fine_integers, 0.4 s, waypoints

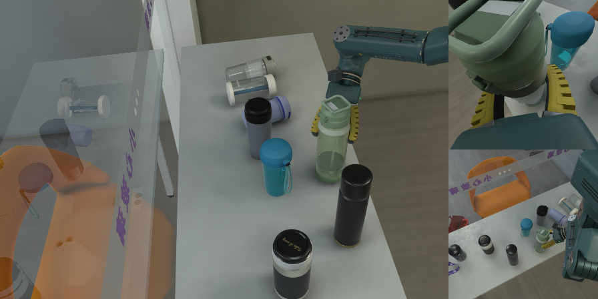R 190 29 889, 36 74 -57, 90 -44 0, 71. Camera 423 845 1705, 3 -70 -71, -99 5 -9
18997,2908,88850,-20467,-12851,-10746,7054

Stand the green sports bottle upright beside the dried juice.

18985,2921,88239,-20536,-12848,-10689,4737
